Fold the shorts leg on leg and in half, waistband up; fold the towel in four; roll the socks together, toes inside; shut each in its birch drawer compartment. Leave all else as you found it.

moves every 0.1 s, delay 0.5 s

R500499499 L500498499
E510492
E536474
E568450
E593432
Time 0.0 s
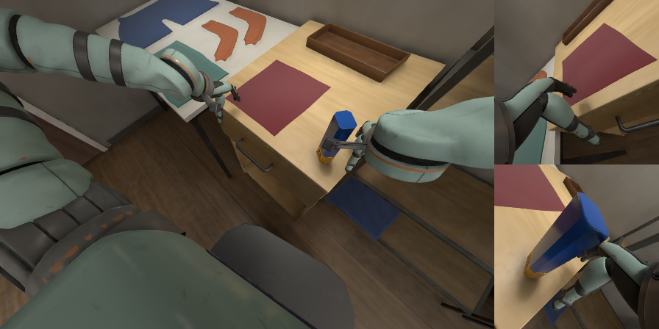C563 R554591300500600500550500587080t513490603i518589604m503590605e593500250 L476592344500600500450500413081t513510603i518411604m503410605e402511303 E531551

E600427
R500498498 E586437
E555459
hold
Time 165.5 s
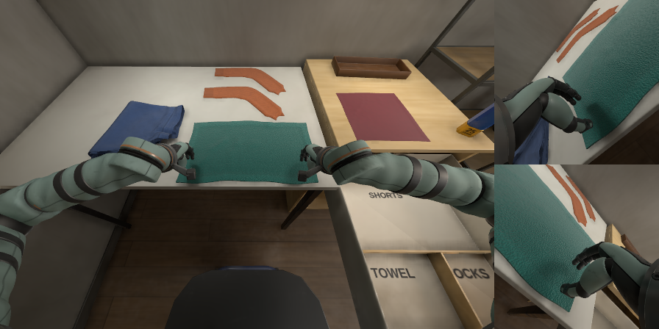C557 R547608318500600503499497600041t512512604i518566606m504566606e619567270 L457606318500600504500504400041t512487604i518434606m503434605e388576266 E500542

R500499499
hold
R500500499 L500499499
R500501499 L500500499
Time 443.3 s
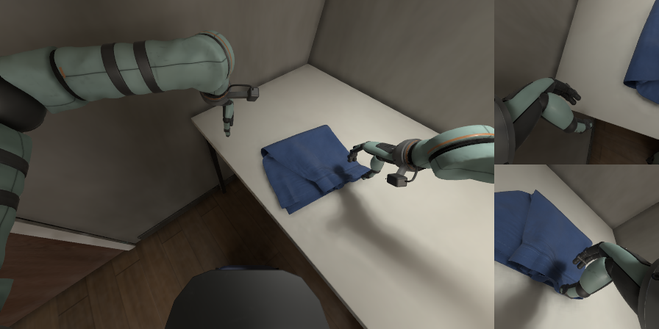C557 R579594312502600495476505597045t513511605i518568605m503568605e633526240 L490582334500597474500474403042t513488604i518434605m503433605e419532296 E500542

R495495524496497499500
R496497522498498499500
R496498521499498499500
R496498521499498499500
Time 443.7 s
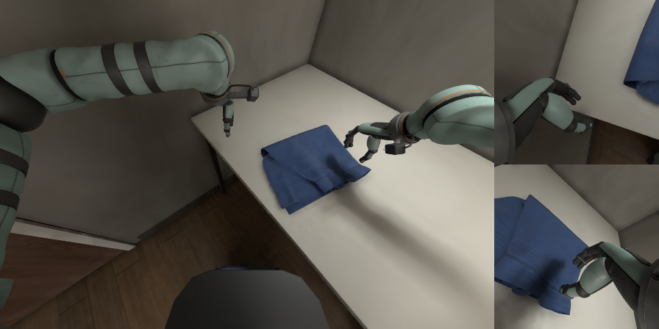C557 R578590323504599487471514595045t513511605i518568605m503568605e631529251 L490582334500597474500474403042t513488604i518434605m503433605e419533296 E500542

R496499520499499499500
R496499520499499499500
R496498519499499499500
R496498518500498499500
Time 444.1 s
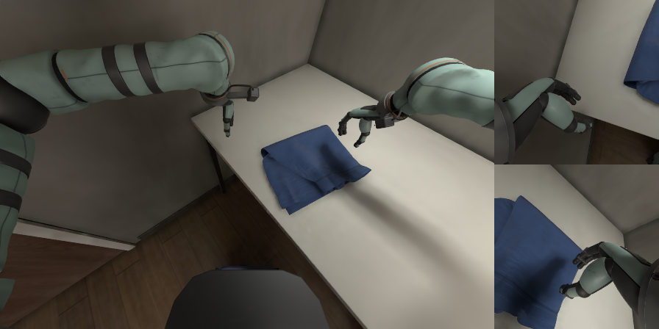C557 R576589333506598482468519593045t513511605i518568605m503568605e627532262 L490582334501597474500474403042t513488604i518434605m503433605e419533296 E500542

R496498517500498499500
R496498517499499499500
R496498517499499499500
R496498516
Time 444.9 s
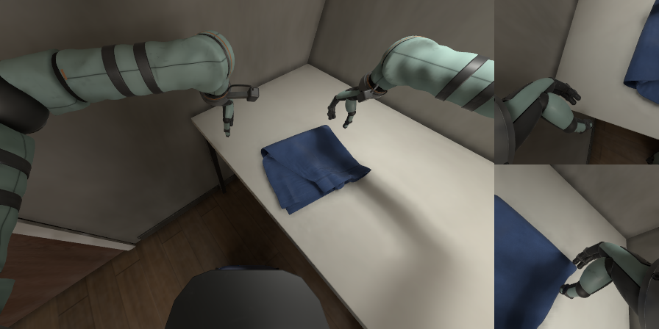C557 R573589351509597478464524590045t513511605i518568605m503568605e617537276 L490582334500597474500474403042t513488604i518434605m503433605e419533296 E500542

R498501501501500500500t500498500i500502500m500502500 L509499501501499500500t500503500i500497500m500497500
R496504503 L519500503501497500500t500508500i500492500m500493500
R497505503501500500500i500502500 L522500503501496500500t500507500i500493500m500493500
R497504503502500501500 L522500502502497500500
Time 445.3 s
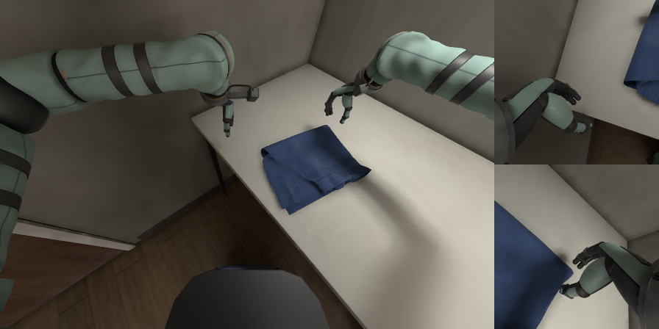C557 R573588353509597477463524590045t513511605i518568605m503568605e615537278 L490582334501597474500474403042t513488604i518434605m503433605e419533296 E500542

R495504503502499501500 L522501502502497500500
R495504502 L521502502502496500500
R495505503502499500500 L521503502502496500500
R496506503 L521504502502496500500
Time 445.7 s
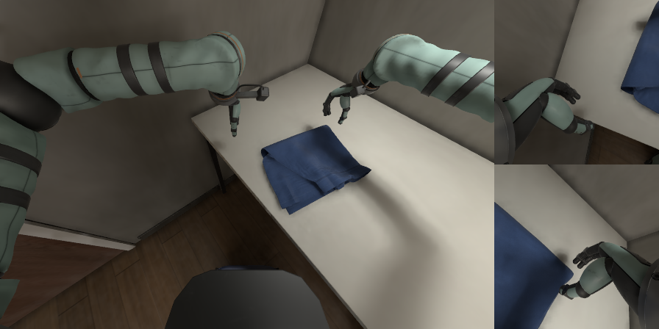C557 R572590355509597478463524590048t513509605i518570605m503570605e614538279 L496583335501597475504475403053t512493604i518428605m503428605e426533298 E500542

R497506502502500501500 L521506502502496500500
R496506502502500501500 L520506502502495500500
R496506501502499501500 L519507501503495500500
R497507501502499501500 L517508501503496500500
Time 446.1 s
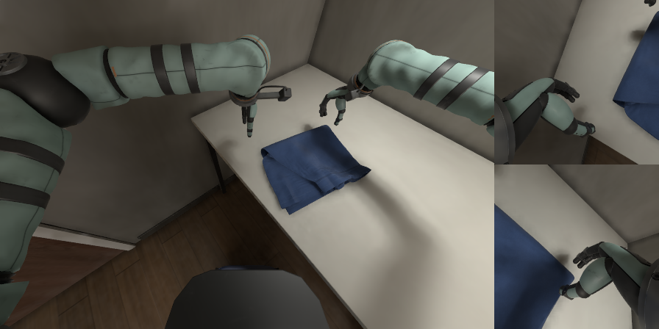C557 R570593356509598481462521590048t513509605i518570605m503570605e613541280 L506584337502597477510477403056t512495604i518426605m503426605e436533300 E500542

R498507500 L516509501502496500500
R499507499501500500500 L515510501502495500500
R499508499 L513510500502495500500
R499508499 L510510500502495500500
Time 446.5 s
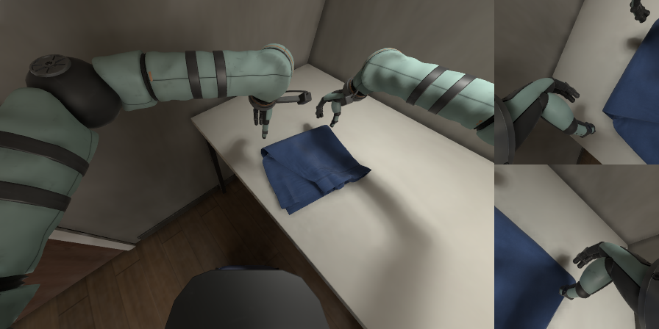C557 R569597358507598484461518590048t513509605i518570605m503570605e613543281 L516588339503598480517480403056t512495604i518426605m503426605e447534300 E500542

R499507499 L508511499502496500500
R499507499 L506511499502496500500
R499507498 L505511499502497500500
R499507498 L504511498502498500500
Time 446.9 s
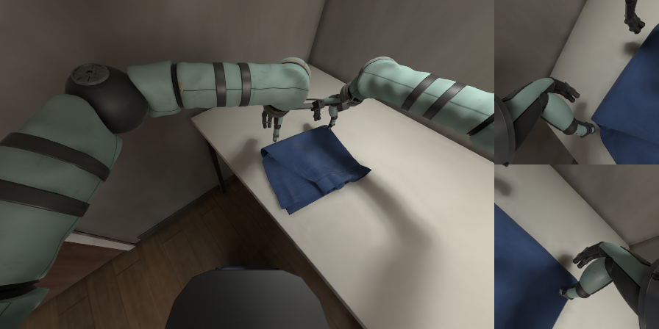C557 R568601358507599485461517590048t513509605i518570605m503570605e612545281 L523593340503598483524483404056t512495604i518426605m503426605e455537300 E500542

R499507499 L502512498
R499506499 L502514498
R499506499e497502503 L502516499
R499506499 L501516499500500499500
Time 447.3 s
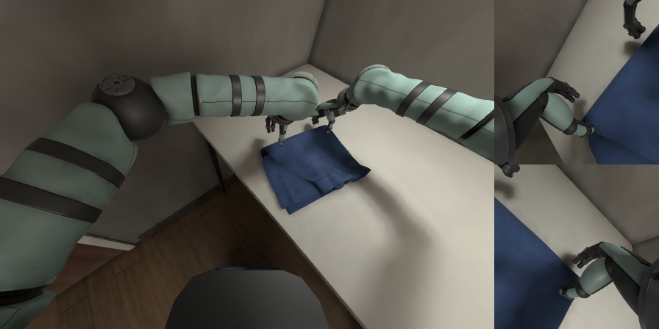C557 R569605358507599485461517590048t513509605i518570605m503570605e612547281 L526598340504599486529485406056t512495604i518426605m503426605e460540299 E500542

R500505499 L500515498
R499505499 L500514498
L499508499
hold
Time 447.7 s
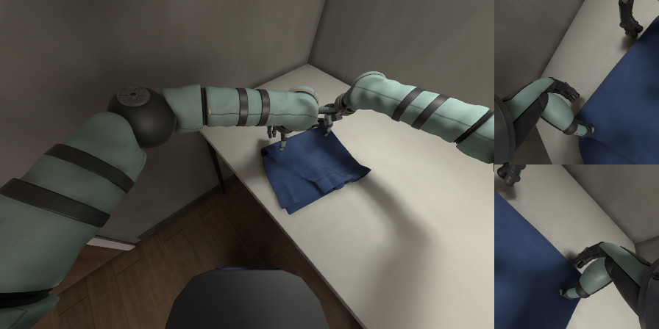C557 R568609358507599485461517590048t513509605i518570605m503570605e612548281 L527605340504599487530486406056t512495604i518426605m503426605e463544299 E500542

hold
R499499499t500499500
hold
hold
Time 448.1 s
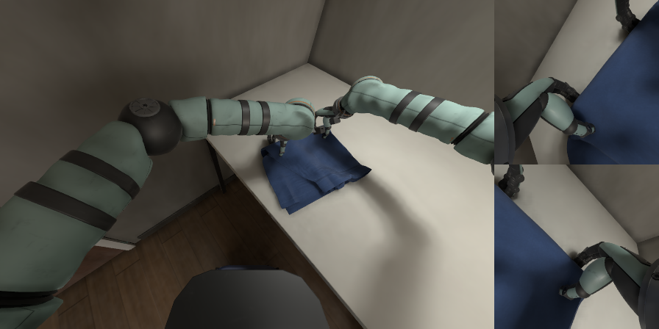C558 R568611358507599485461517590048t513509605i518570605m503570605e612549281 L528611339505599486530486406056t512495604i518426605m503426605e463548298 E500542

hold
R500499497502499501500t500505500i500495500m500495500 L500500497501500501500t500493500i500505500m500505500
R500501496 L501502495501499501500
R500501495t500505500i500495500m500495500 L501501495i500505500m500505500
R500499496499500500500t500504500i500495500m500495500 L500499496499500500500t500495500i500505500m500505500
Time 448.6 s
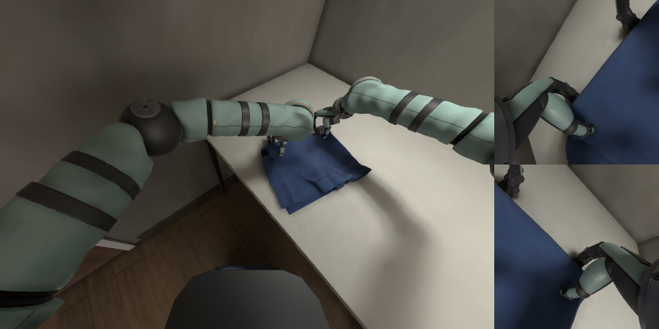C558 R568612358507599485461517590049t513508605i518570605m503570605e611549281 L528611340505599486530486406056t512495604i518426605m503426605e463548298 E500542

R500499497498500499500t500504500i500495500m500495500 L500499496t500496500i500505500m500505500
R500499497498500499500t500504500i500495500m500495500 L500499496498500499500t500496500i500505500m500505500
R501499496498500499500t500504500i500495500m500494500 L500499496498500499500t500496500i500505500m500505500
R501499496497500498500t501504500i500495500m500494500 L500499496498500499500t500496500i500505500m500505500
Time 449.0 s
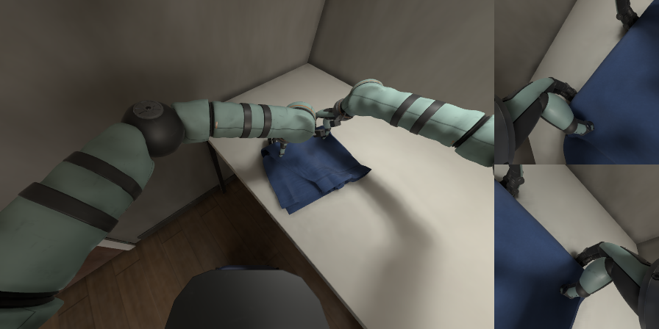C557 R569612357506599487460515590041t512512605i518566605m503566605e613550280 L528612339504599487531487406047t512490604i518431605m503431605e464548298 E500542

R501499496497500498500t500504500i500495500m500494500 L500499496498500499500i500505500m500505500
R501499497496500498500t500505500i500495500m500494499 L500499497497500499500t500496500i500505500m500505500
R500499497495500498500t500505500i500495500m500494499 L500499496496500499500i500505500m500505500
R500499496495500498500t500505500i500495500m500494500 L500499496496500499500t500496500i500505500m500505500
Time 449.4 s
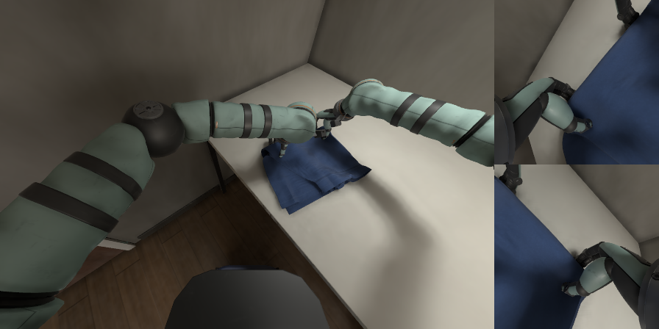C558 R569612356507598483460518590032t512516604i518560605m503560606e613549281 L529612337505599485531484406037t512486604i518436605m503436605e464548298 E500542

R500500497494500497500t500506500i500494500m500494500 L500499496496500498500t500496500i500505500m500505500
R500500497492500496500t500507500i500494500m500494500 L500499496495500498500t500496500i500506500m500505500
R500500497490500495500i500494500m500493499 L499499497494500498500t500495500i500506500m500505500
R500500498490500495500t500502499i500493499m500493499 L500500497493500498500t500495500i500506500m500505500
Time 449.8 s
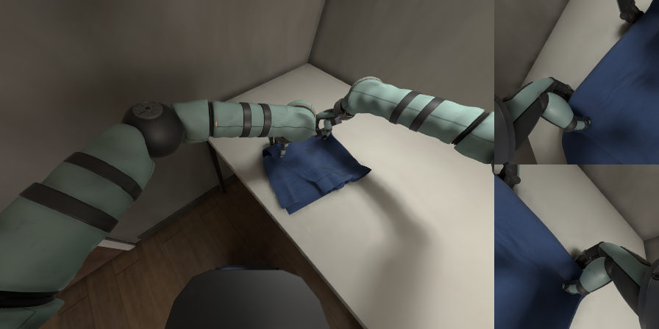C557 R570612355510597477460525588023t513519605i518556605m503555606e611549282 L529612336506598480531479407028t513482604i518441605m503442605e464548298 E500542

R500500498493500496500i500493500m500493499 L500500497491500497500t500495500i500506500m500506500
Ri500493499m500493499 L500500497489500496500t500495500i500506500m500506500
Ri500493499m500493499 L499499497491500497500t500494500i500506500m500506500
Ri500492498m500492499 L499499498495500498500t499494500i500507500m500506500
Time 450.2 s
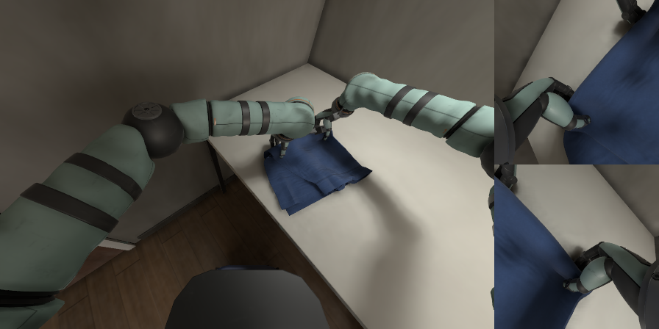C557 R570612354515593466462537585017t512521606i518550606m503551606e607548286 L530612335509596473530472409020t513479605i518446606m503447606e464549298 E500542

Ri500494498 Lt499493499i500507499m500506499
Rt501518496i499491496m501494496 Lt499495499i500508498m500507499
Rt503530491i497484493m501491494 Lt500494499i500505499m500504499
Rt504538485i497479489m501489492 Lt501483495i499511496m501506497
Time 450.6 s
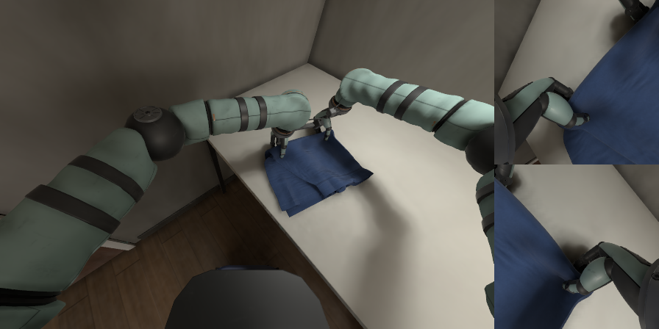C558 R570612353518590460463544582015t512518605i518545606m503545607e604548287 L530612334513591460528458414011t513476605i518452606m503453606e464551298 E500542

Lt502470489i497518492m501509495
Rt504535486m501487493 Lt504463482i497522488m501512492
Ri497479489 Lm501512493
Ri497478488
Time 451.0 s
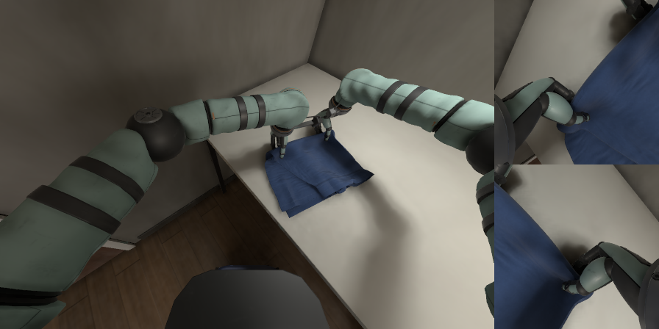C558 R570612353518590460463544582011t512519605i519542605m503543606e604548287 L530612334514590458528456415007t513476606i519456606m503457607e464551298 E500542

Rt505535486m500486493 Lt503465483i497522488
Rt505535485m501486492
R500498499m501485492 L499498498
R500495498 L499495497500501500500
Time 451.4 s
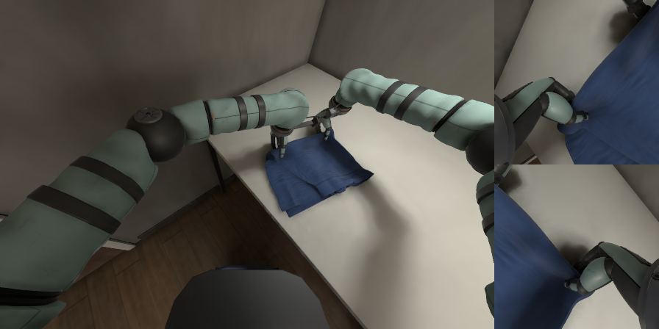C558 R570612354518590460463544582008t511521605i518542605m504543606e604548287 L530612334514590458528456415003t513473605i518457606m503457606e464551298 E500542

R501491497500500501500t505536485i496477487 L499491496
R501489497 L500488496500501500500
R501487496 L501487496500501500500
R501486496 L500487495500501500500
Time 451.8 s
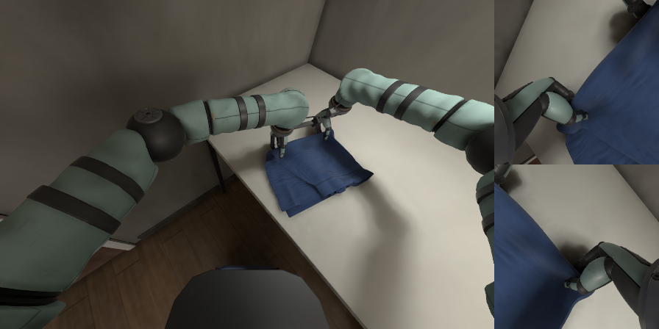C558 R570612354518590460463544582008t512522605i518542605m503543607e604548287 L530612334514590458528456415003t513473605i518457606m502457606e464551298 E500542

R501486495 L500486495500501500500
R501485495 L500485495500501500500
R501484496 L500485495500502500500
R500485496 L501486495
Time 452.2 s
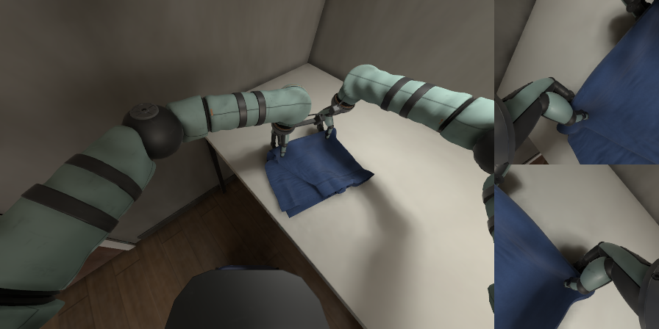C558 R571608352517590460463543582007t512522605i518542605m502542607e606546286 L530608332513590458527456414003t513473605i518457606m502457606e463549298 E500542

R501486495 L500486496500501500500
R501486496 L500487496
R500487496 L500488495500501500500
R500487496 L500488496
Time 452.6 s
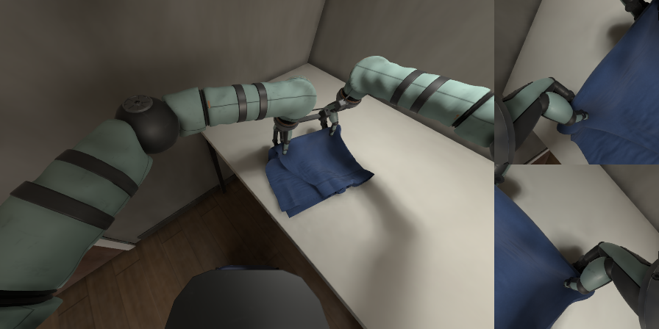C558 R572603351517590460463543582007t512522605i518542605m502542607e608543285 L531603331512590458525456414003t513473605i518457606m502457606e462545298 E500542

R501488497 L500489497500501500500
R500493497 L499492497
R499497498
hold
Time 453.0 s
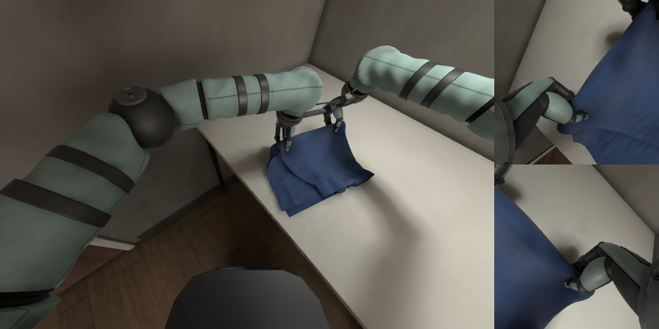C558 R572598349517590460463543582007t512522605i518542605m502542607e609540284 L532598329511590458524456413003t513473605i518457606m502457606e462542299 E500542

hold
hold
hold
R500491496 L500492495501500500500
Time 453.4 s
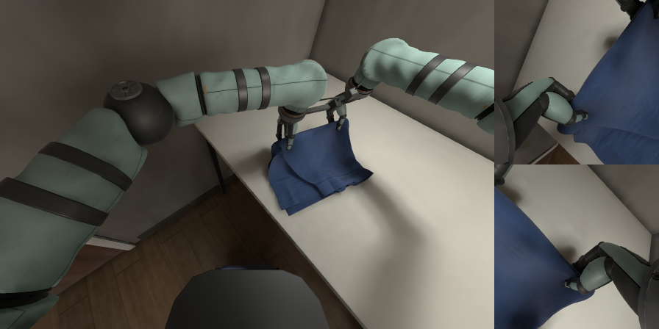C558 R573595349517590460463543582007t512522605i518542605m502542607e610539283 L532595329511590458523456413003t513473605i518457606m501457606e462541299 E500542

R501484493501500499500 L502486492502500500500
R501481492502499499500 L503483490
R501482491 L503482489501500500500
R502482491501499501500 L502483490502500500500
R502481492501499501500 L503482490
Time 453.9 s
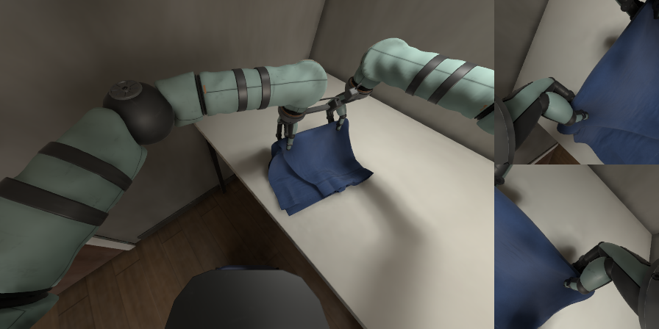C558 R573594348517590460463544582007t512522605i518542605m502542607e610538282 L532594328511590458523457413003t513473605i518457606m502457606e462540298 E500542

R503480491501499501500 L503481489501500500500
R503480490502498501500 L503480488502501501500
R503479490 L503480488
R503479490501499501500 L504480488501500500500
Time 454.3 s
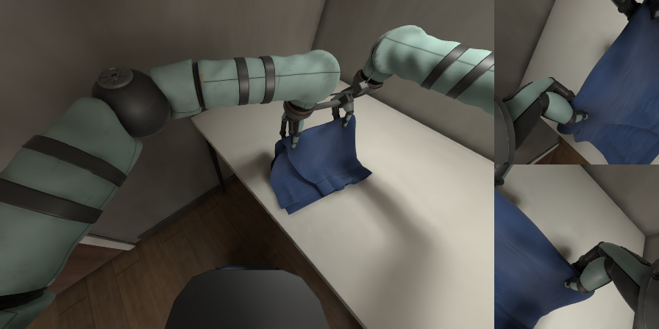C558 R574587345518591463462541583007t512522605i518542605m502542607e613534279 L534587324511591461523459412003t513473605i518457606m501457606e462535298 E500542

R503479490502499501500 L504479488502500500500
R504478489502499501500 L504478487502501501500
R505478488502498501500 L505478487502501501500
R504478489 L505479487502500500500
